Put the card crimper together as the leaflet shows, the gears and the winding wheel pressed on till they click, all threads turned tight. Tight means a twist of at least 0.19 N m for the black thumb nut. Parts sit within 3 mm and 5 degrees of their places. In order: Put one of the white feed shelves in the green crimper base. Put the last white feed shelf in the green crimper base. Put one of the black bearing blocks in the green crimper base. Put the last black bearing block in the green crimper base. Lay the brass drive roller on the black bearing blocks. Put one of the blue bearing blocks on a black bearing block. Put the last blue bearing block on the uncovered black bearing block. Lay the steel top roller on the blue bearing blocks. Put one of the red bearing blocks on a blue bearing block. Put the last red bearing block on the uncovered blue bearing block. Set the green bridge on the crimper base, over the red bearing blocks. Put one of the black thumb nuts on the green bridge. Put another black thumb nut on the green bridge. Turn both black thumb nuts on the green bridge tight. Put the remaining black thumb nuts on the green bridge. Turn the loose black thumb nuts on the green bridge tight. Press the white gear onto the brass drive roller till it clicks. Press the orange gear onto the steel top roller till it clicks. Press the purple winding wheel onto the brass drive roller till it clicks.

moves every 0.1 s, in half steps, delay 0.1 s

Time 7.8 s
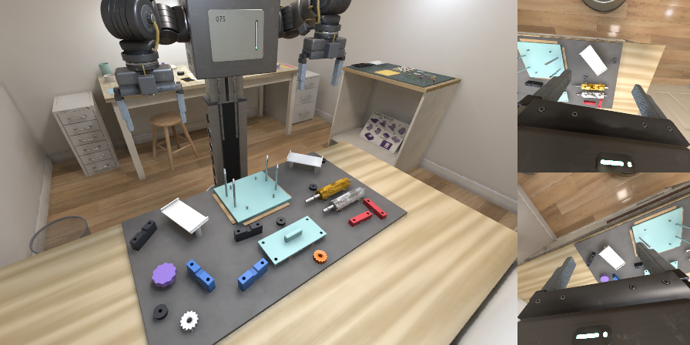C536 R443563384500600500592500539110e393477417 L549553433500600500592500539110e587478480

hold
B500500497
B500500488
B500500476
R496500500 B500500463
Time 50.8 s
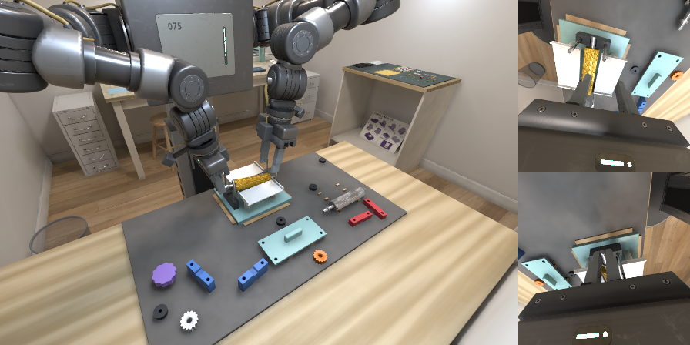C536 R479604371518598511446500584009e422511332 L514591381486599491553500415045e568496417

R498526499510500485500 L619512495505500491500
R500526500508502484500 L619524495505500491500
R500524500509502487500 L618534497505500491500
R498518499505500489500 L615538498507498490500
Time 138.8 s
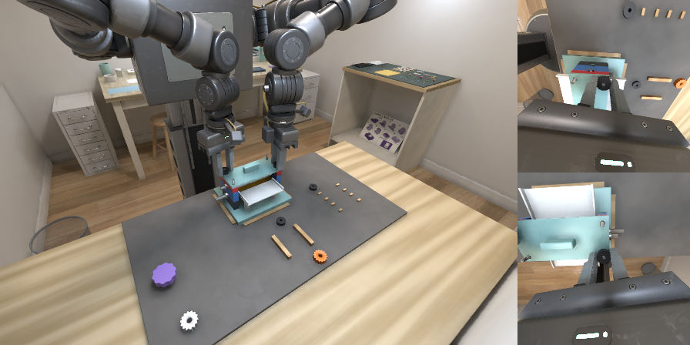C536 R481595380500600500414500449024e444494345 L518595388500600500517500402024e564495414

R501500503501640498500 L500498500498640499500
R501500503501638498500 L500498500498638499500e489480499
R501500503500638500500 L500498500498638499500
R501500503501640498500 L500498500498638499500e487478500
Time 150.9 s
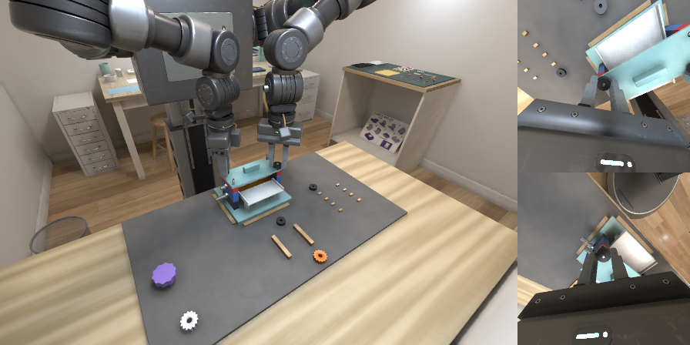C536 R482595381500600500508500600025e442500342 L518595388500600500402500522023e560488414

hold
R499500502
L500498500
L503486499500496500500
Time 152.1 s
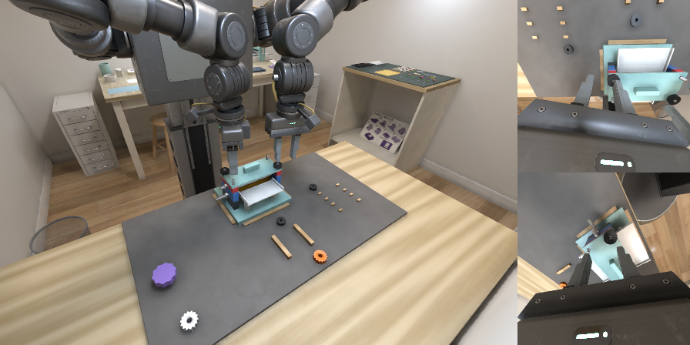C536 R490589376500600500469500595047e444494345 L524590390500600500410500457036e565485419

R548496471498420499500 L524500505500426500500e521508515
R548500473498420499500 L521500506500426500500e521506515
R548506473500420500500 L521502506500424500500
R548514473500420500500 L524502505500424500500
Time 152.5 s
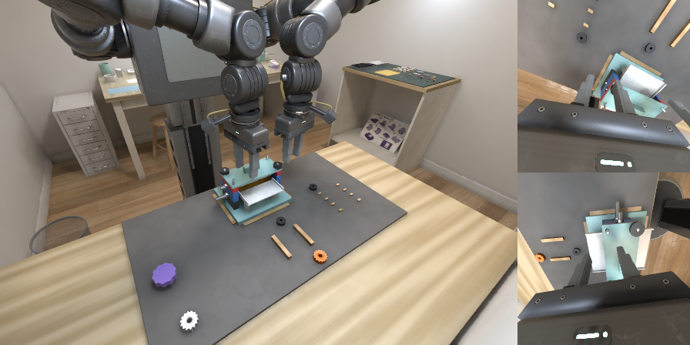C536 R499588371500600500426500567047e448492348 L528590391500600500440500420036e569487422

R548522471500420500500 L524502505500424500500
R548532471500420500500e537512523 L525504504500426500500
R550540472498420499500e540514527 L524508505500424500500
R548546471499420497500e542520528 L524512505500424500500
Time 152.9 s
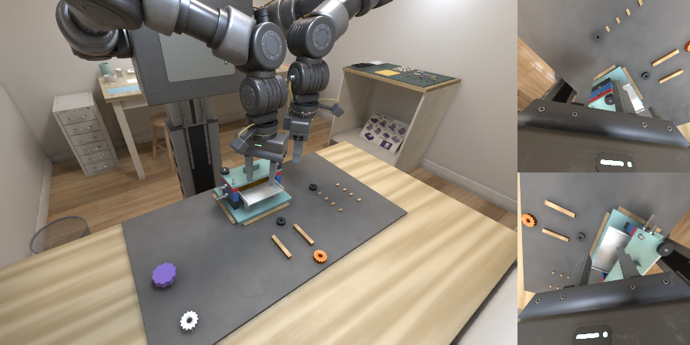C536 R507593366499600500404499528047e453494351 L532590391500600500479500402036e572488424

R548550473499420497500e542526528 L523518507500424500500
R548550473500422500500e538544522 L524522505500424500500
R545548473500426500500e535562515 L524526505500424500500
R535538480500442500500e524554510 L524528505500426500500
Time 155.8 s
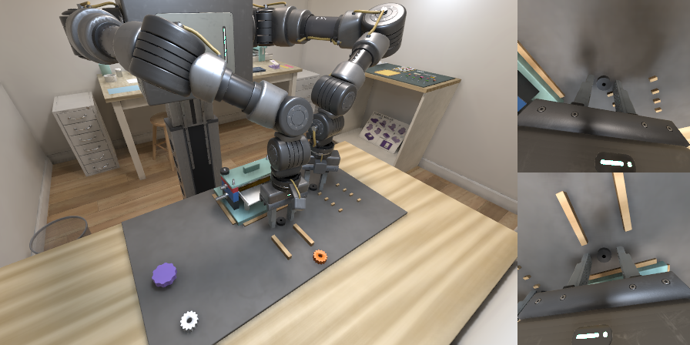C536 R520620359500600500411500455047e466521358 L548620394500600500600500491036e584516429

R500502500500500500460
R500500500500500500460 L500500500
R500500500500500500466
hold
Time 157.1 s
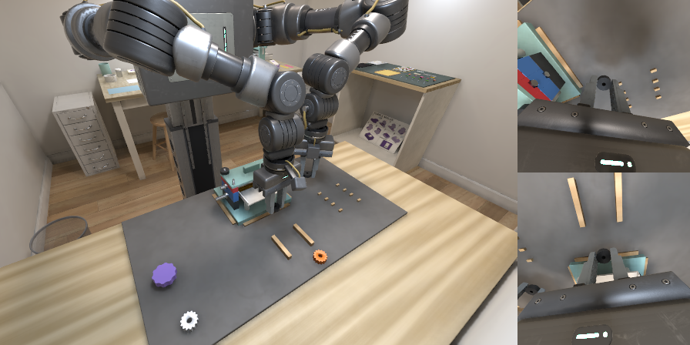C536 R512605361500600499428500431024e457504351 L538604395500600499599500487024e579502426

R434428525502424501500 L406420513502508501500
R434434525502424501500 L406424513502510501500
R432440524502424501500 L406430513500510500500
R435446523502428501500 L425446511500508500500
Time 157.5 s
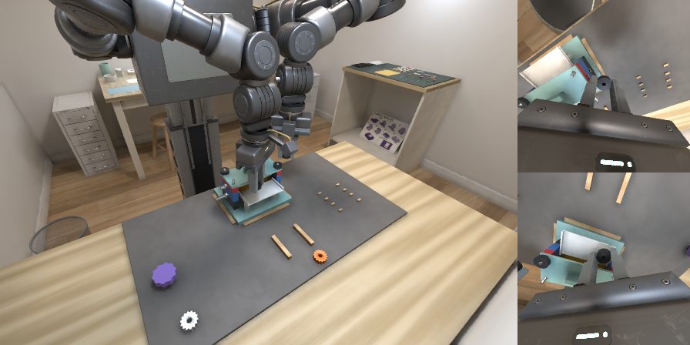C536 R500592366500600500469500405024e447491348 L520589398500600500598500481024e568491419

R440454521500434500500 L446464509500506500500
R455464518499448502500 L473482504
R471478512499466502500
R486488506501482503500
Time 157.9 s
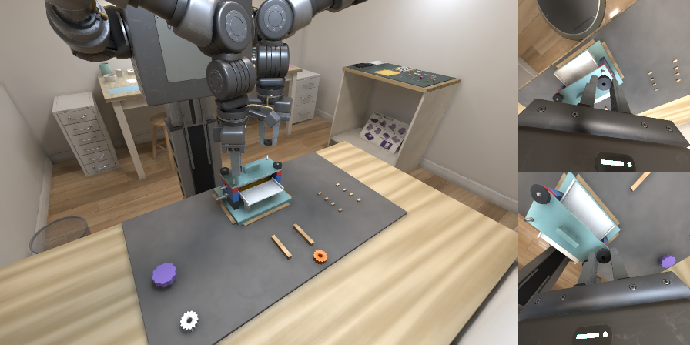C536 R490584369501600500505500400024e441484347 L511583399500600500598500478024e563487417

hold
hold
hold
R501514498 L498512499
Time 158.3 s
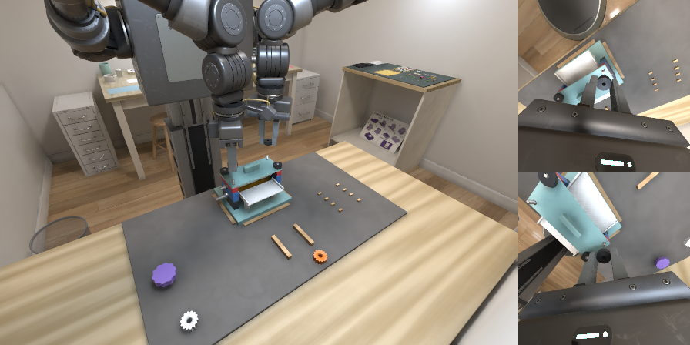C536 R488583370499600500513500401024e440482347 L511583399500600500598500478024e563487417

R503526499499502497500 L500526500
R503536499e510522494 L500536500502500501500
R501536498e511520496 L500534500
R500530500 L498528499
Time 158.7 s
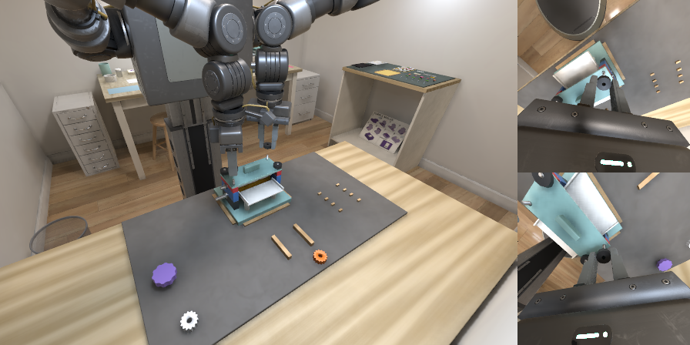C536 R488587370500600500512500401024e441485347 L511587399500600500598500478024e563490415

R499522502 L499520502
R500512500 L500514500
R500512500 L500512500
R500512500 L500512500
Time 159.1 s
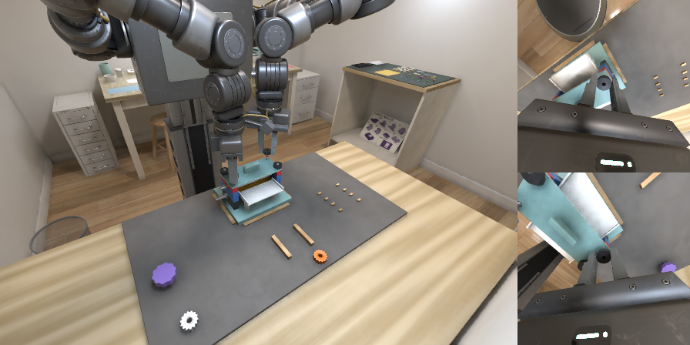C536 R488592369501600500512500401024e442488346 L511591399499600500598501478024e563494414

R500516500 L500514500
R500520500 L500516500
R501518498 L500516500500500500500
R500508500
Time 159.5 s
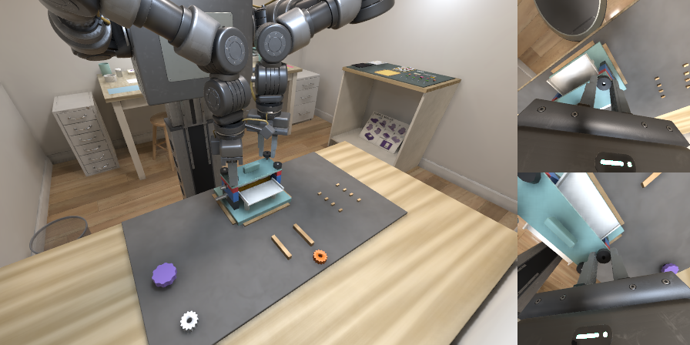C536 R488594370500600500512500401024e443490346 L511594399499600500598501478024e563496413

hold
hold
R501504498500550500500 L499504502500550500500e492494498
R501504498500600500500 L499504502500600500500
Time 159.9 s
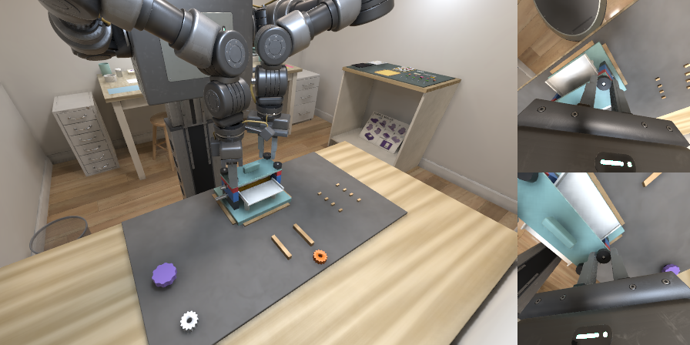C536 R488595370500600500511500401024e443491345 L511594399500600500597500477024e563496413

R501504498500634500500 L499504502500634500500
R501504498500640500500e496522489 L500504500500640500500e495496497
R501504498500640500500 L500504500500642500500
R501504498500640500500 L500504500500640500500
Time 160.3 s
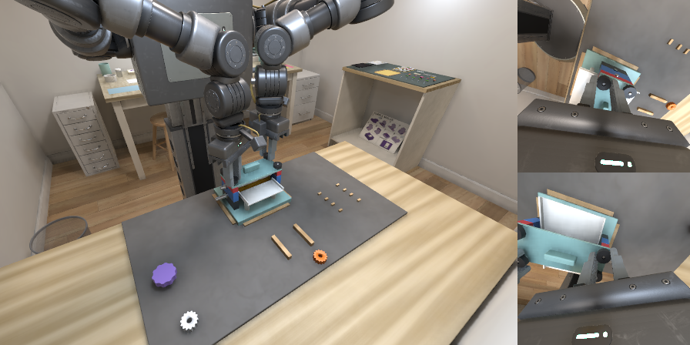C536 R488595370500600500435500424024e442495343 L511594399500600501550501413024e562495413

R501504498501640498500 L500504500500640500500e498494499
R501504498501640498500 L500504500499640502500
R501504498501640498500e496520494 L501504498499640502500e496492500
R501504498501642498500 L501504498499642502500
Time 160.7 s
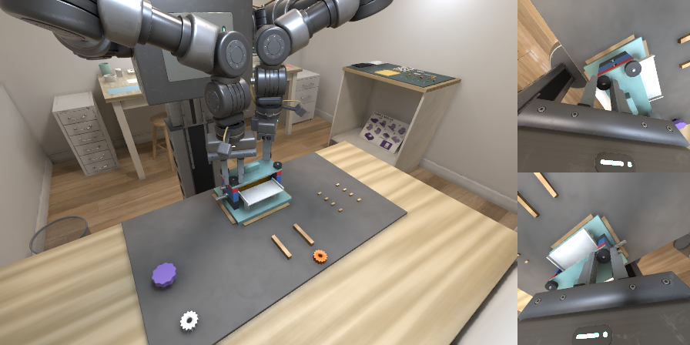C536 R488595370500600500400500492024e441498342 L511595399500600501474501403024e561494413

R501504498501642498500 L501504498499640502500
R501504498501640498500e496516496 L501504498499640502500e497496501
R501504498501640498500e496498498 L499504497499640502500
R501504498501624498510 L499504497499624502510
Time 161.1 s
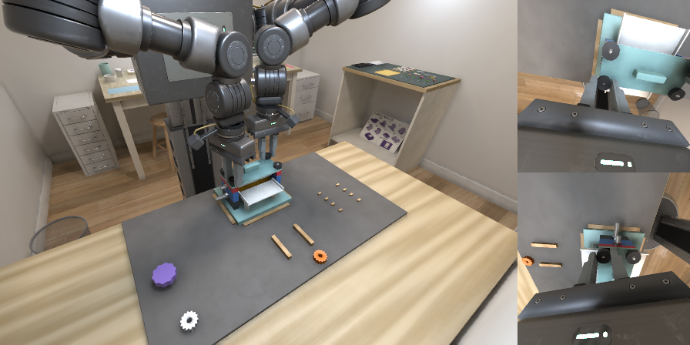C536 R488595370500600500440500580024e441501341 L511595399500600501405500470024e560492413

R501504498501542498509e501494503 L499504497499542502509
R501504498500446500500 L499504497499446502500
R501502498500382500500 L499504497500382500500
R500498500500364500500 L500500500500364500500e504506500
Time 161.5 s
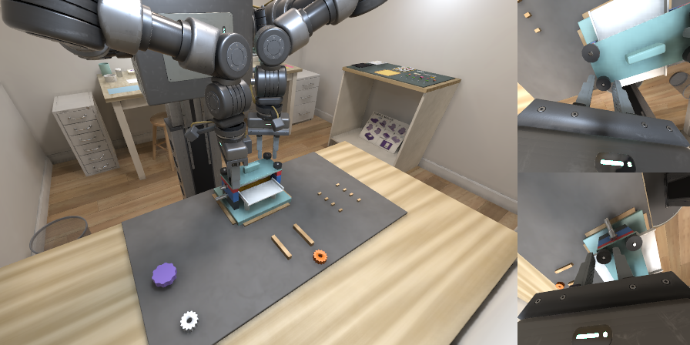C536 R488596370500600500460500591033e441500342 L511595399500600500400500493033e560492413

R499498502500362500500 L499498502500362500500
R497498501498360499500e503474508 L499498502500360500500
R500500500500360500500 L500500500500360500500
R500500500500360500500 L500500500500360500500e500502500
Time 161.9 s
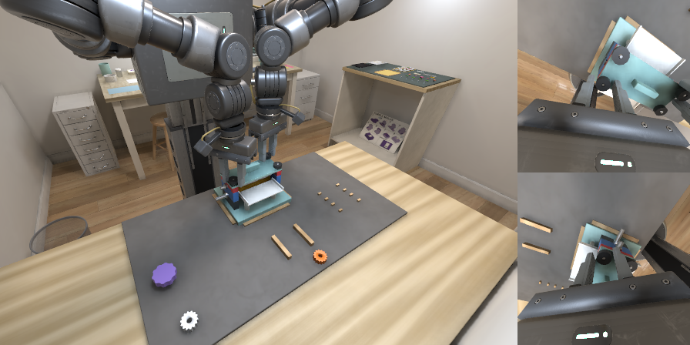C536 R488595369500600500401500516033e442495343 L511595399500600500452500412033e561494413

R500500500500362500500 L500500500500362500500
R500498500498362499500e505474512 L500500500500362500500
R500498500498362499500 L498500499500362500500
R499500502500360500500 L500500500500362500500
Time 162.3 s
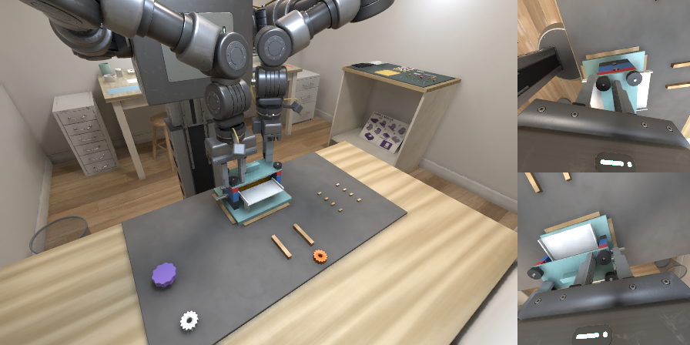C536 R488595369500600500419500441033e443492345 L511595399500600500528500404033e562495413

R500500500500362500500e507478513 L501500503500362500500e502506501
R500500500500378500467 L500500500502376501467
R500500500500460500500 L498500499500460500500
R499500502500556500500 L498500499500556500500
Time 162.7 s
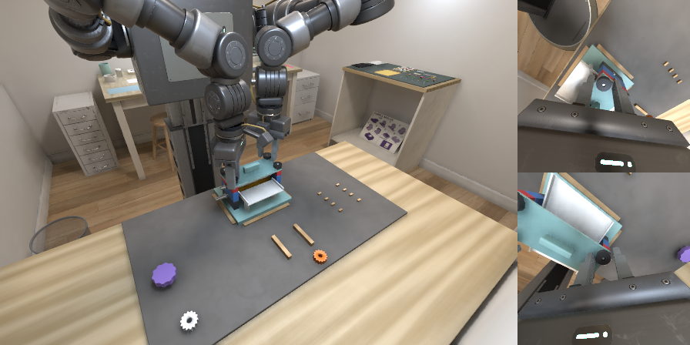C536 R488595369501600500500500400033e444488347 L511595399500600500594501466026e562497413

R500500500500620500500e494518490 L499500502500620500500e496492498
R498500499500638500500 L500500500500636500500
R500500500500640500500 L500500500500640500500
R500500500500640500500e492520489 L500500500500640500500e495492497
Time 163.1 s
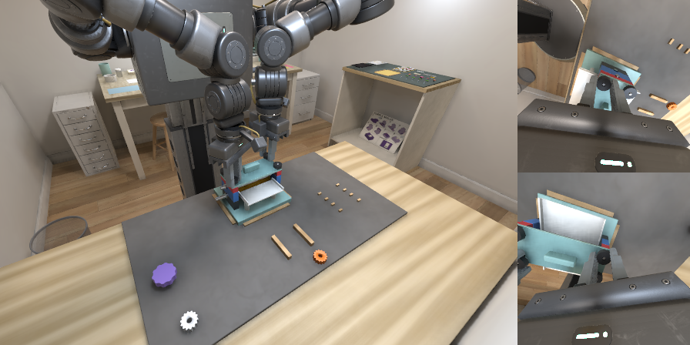C536 R488595370500600500444500417023e443491346 L511595399500600500559500419024e562496413

R500500500501640498500 L500500500500640500500
R500500500501638498500 L500500500500640500500
R500500500501640498500e494520490 L501500498500640500500e496490500
R502500501501640498500 L501500498500640500500
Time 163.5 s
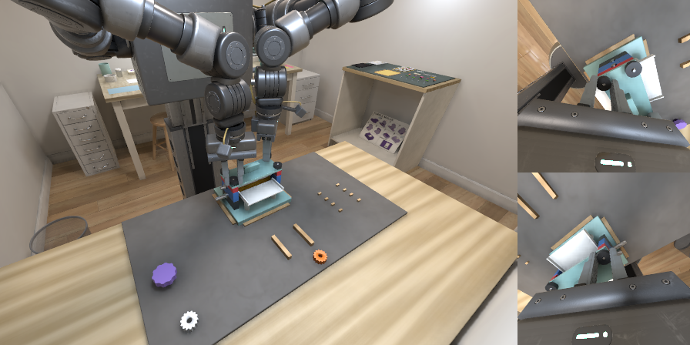C536 R488595369500600499400500492023e442495344 L511595399500600501474500404024e561495413

R502500501501640498500 L501500498499640502500
R502500501501638498500e494520490 L499500497499638502500e499494502
R502500501501640498500 L499500497500638500500
R502500501501630498500 L499500497499630502500
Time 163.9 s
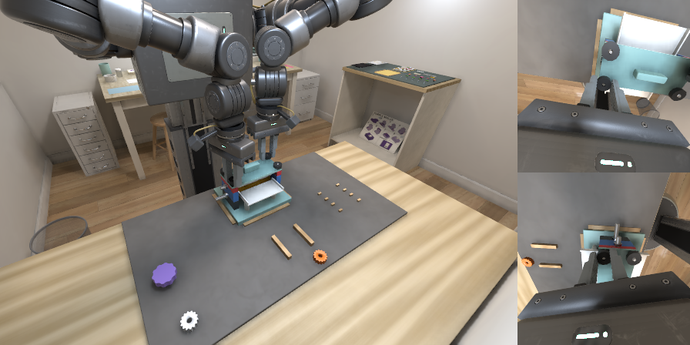C536 R488595369500600500432500573023e441499342 L511595399500600501408500461024e561493413

R503500499501588498500 L499500497499590502500
R503500499501542498500
hold
hold
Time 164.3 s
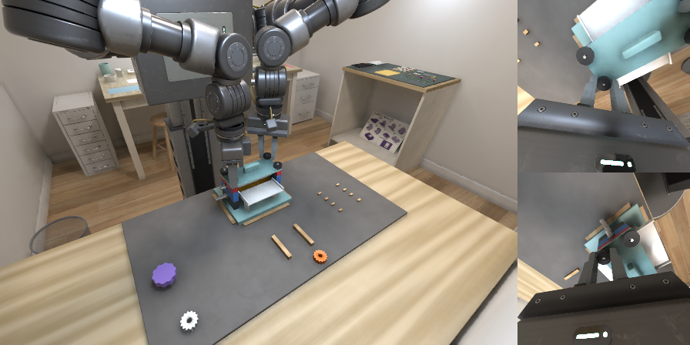C536 R488595370500600500488500599023e441502341 L511595399500600501402500522024e560493413

hold
R503500499499450497511e501486503 L497500496500450500510e496494500
R503500499499400497500 L497500496500400500509
R503500499501364498500 L499500497500366500500
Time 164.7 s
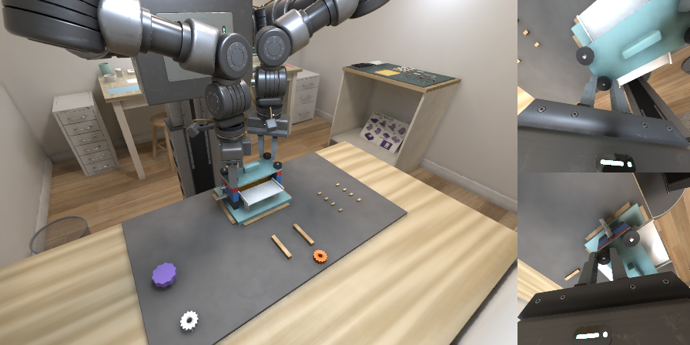C536 R488595370500600500481500598024e441501341 L511595399500600501401500515028e560492413

R500500500500360500500e504476509 L500498500500360500500
R500498500500360500500 L500500500500360500500
R499498502498362499500 L501500503500362500500e502504501
R500498500498360499500 L499500502498360499500
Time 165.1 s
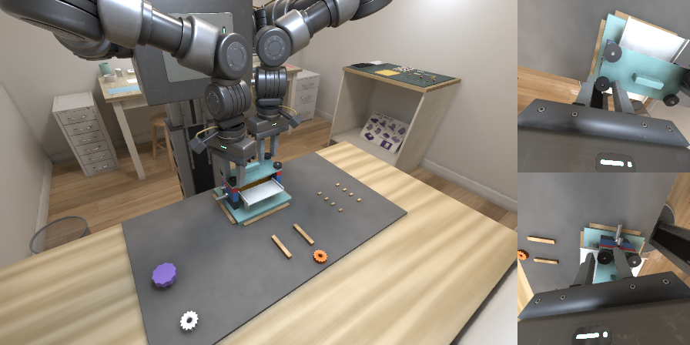C536 R488595369500600500408500538034e441496343 L511595399500600501433500426033e561494413

R500500500500360500500 L500498500501360498500
R498500499499360502500e506478510 L500500500501360498500
R500500500500360500500 L500500500500360500500
R500500500498362499500 L500500500500362500500e502504501
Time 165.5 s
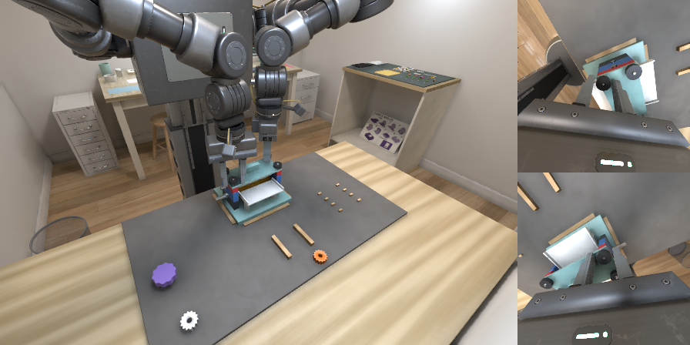C536 R488595369500600500408500461034e442493344 L511595399500600501506501400033e562495413

R499500502500362500500e507476513 L499500502500362500500
R500500500500362500500 L500500500500362500500
R500500500500378500466 L499500502500378500467
R500500500500462500500 L500500500500460500500
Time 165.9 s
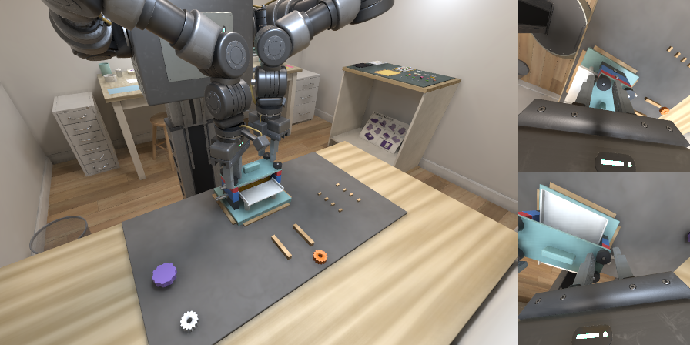C536 R488595369500600500484500401034e444488347 L511595399500600500587500451033e562497413

R500500500500554500500e497506496 L500500500500554500500e496494500
R498500499500620500500 L500500500500620500500
R498500499500636500500 L498500499500638500500
R500500500500640500500 L498500499500640500500e494490499
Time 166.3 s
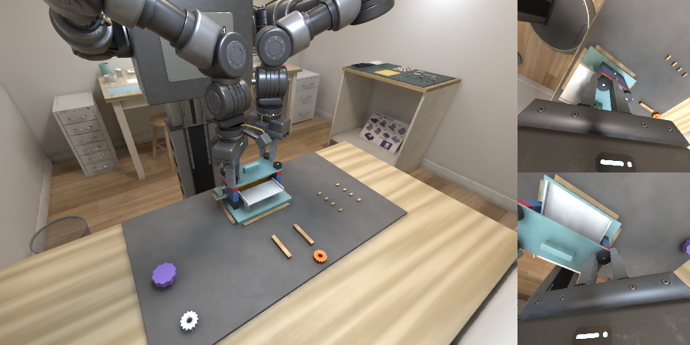C536 R488595370500600500464500407024e444489346 L511595399500600500576500434023e562496413

R500500500500638500500 L498500499500638500500
R500500500501640498500e494518490 L500500500500640500500
R500500500501638498500 L500500500500638500500
R500498500501640498500 L498500499499640502500
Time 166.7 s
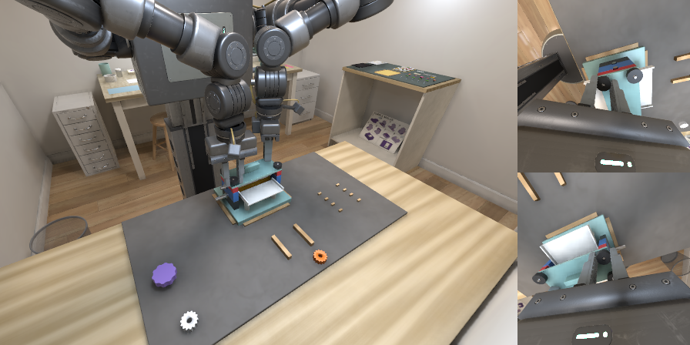C536 R488595369500600500404500470024e442494344 L511595399500600500496501400023e561494413

R502498501501638498500 L498500499499638502500e497492501
R502498501501640498500 L498500499499640502500
R502498501501640498500e495516493 L498500499500640500500
R502498501501638498500 L499500497500638500500
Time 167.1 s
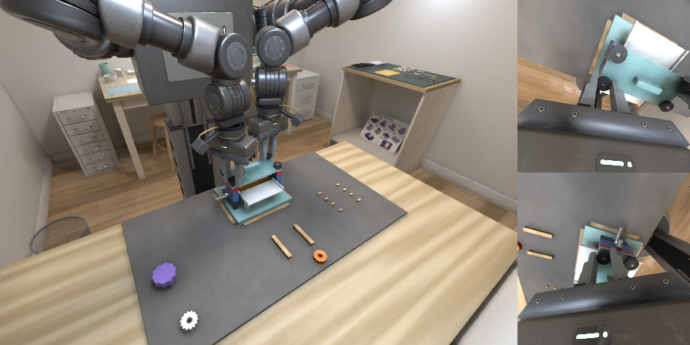C536 R488595369500600500418500557024e441498342 L511595399500600500419500442023e561493413

R502498501501622498510 L499500497499622502510
R503498499501540498500 L499498497499540502500e499496502
R503498499501446498500 L500500500500446500500
R500500500500380500500e506478510 L501500503500380500500
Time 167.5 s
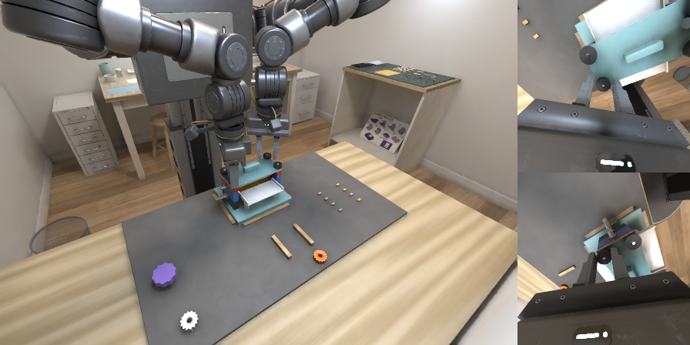C536 R488595369500600500474500597033e440501341 L511595399500600500400500508033e560493413

R499500502498362499500 L499500502500362500500
R500500500498360499500 L500500500500360500500e502504501
R500500500500362500500 L500500500501360498500
R500500500500360500500e506478510 L500500500501360498500
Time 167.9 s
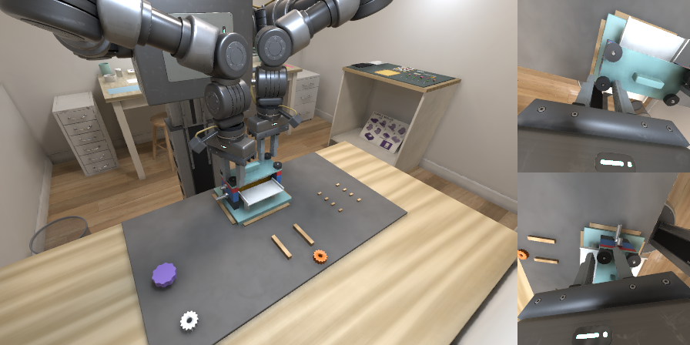C536 R488595369501600500412501548034e441497342 L511595399499600500425500433033e561494413

R500500500500362500500 L500500500500362500500
R499498502498360499500 L500500500500362500500
R500498500498360499500e507476513 L499500502500360500500e503506499
R500500500498360499500 L499500502500360500500
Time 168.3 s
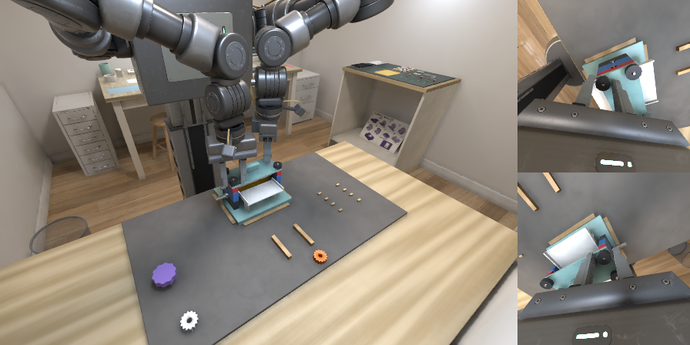C536 R488595369501600500408501461034e442494344 L511595399500600500506500400033e562495413

R498500499499362502500 L500498500500362500500
R499500502499362502500e509478513 L500500500500360500500e504506502
R502500501500378500466 L500500500500378500467
R500500500500460500500 L500500500500460500500
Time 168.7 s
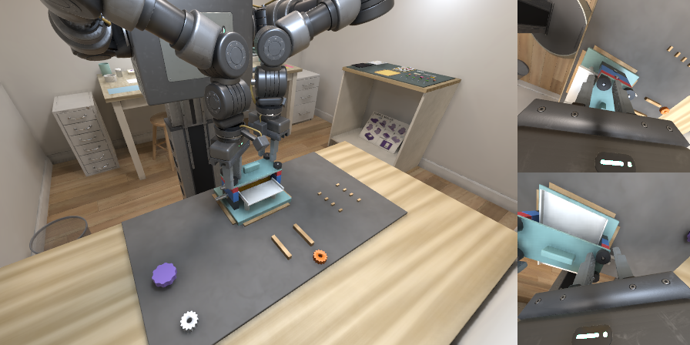C536 R488595369500600500483500401034e444488347 L511595399500600500587500452033e562496413

R500500500500554500500 L498498499502554501500
R498500499500620500500e492516489 L498500499500620500500e496492498
R498500499501638498500 L500500500500638500500
R498500499501640498500 L500500500500640500500
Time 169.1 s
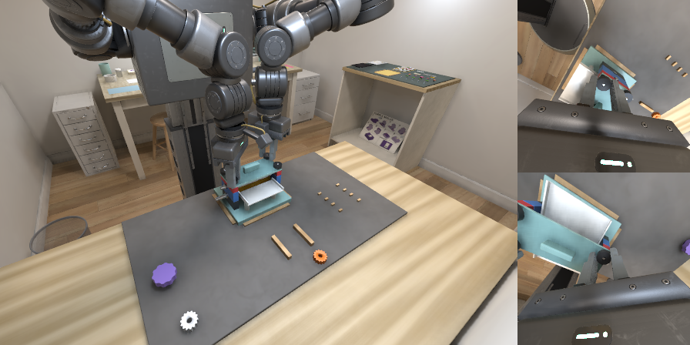C536 R489595370500600500464500407024e444490346 L511595399500600500575500434024e562496413

R500500500501640498500e492520489 L500500500500640500500e496492500
R499500502502640501500 L500500500500640500500
R499500502501640498500 L500500500500638500500
R499500502501640498500 L500500500500640500500e498492499
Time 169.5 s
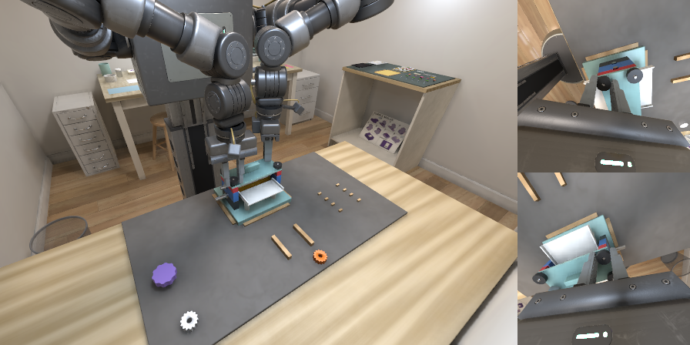C536 R488595369500600499402500481024e442495344 L511595399500600500484500401024e561495413

R502500501501638498500 L498500499500638500500
R502500501501638498500e494518490 L499500497500640500500
R502500501501640498500 L499500497500640500500
R502500501501638498500 L499500497500640500500e496490500
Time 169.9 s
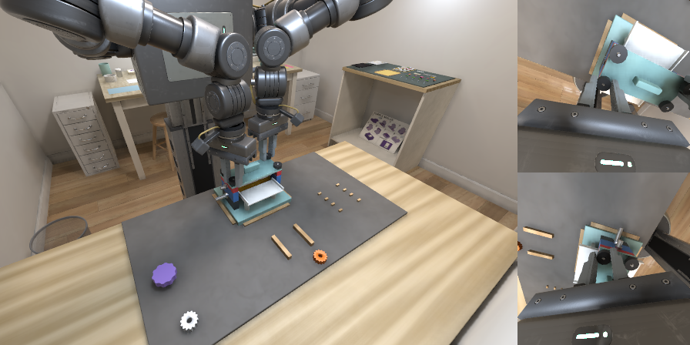C536 R488595369500600499424500565024e441499342 L511595399500600500413500451024e561493413

R502500501501632498500 L499498497500632500500
R503498499501590498500 L499498497500590500500
hold
hold
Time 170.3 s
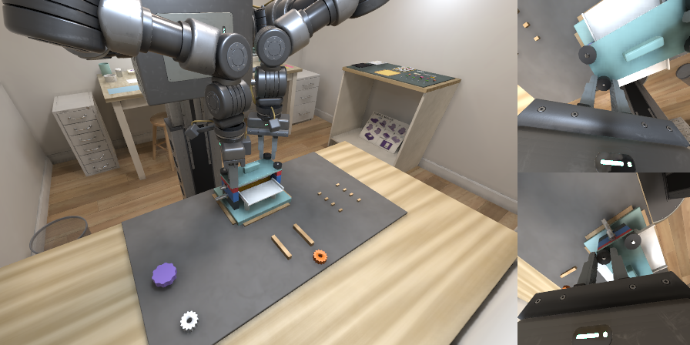C536 R488595370499600500483500599024e441502341 L511595399500600500402500518024e560492413

L498498499500500500500
R503498499501500498500
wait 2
R503498499501450498510e501486503 L498498499500450500510e496498500
R503498499501400498509 L498498499500400500509
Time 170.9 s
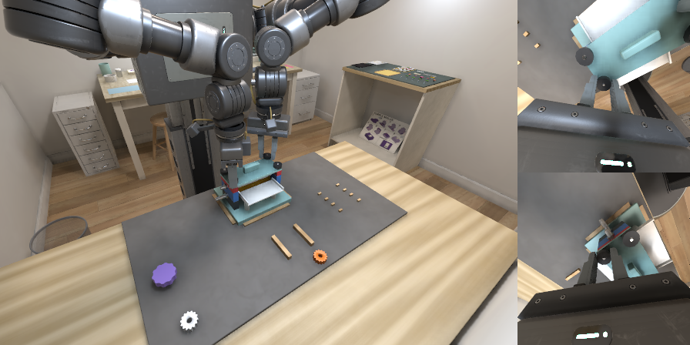C536 R488595370500600500487500599024e441501341 L511595399500600500402500521024e560492413

R503498499501364498500 L499498497500364500500
R500500500500360500500e503478508 L500500500500360500500e503506499
R500500500500360500500 L500502500500360500500
R500500500500362500500 L499500502501362498500
